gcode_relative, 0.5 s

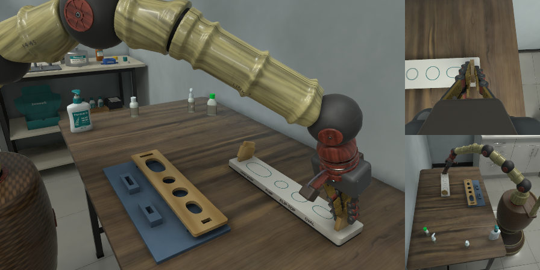R 738 -553 57, 47 0 -88, 0 -100 0, 9. Base. Camera 201 -801 465, 49 76 -41, 84 -53 2

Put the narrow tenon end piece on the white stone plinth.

G91 G1 X-0.4 Y0.3 Z-0.5 A0.0 B0.0 C0.0 S24.0
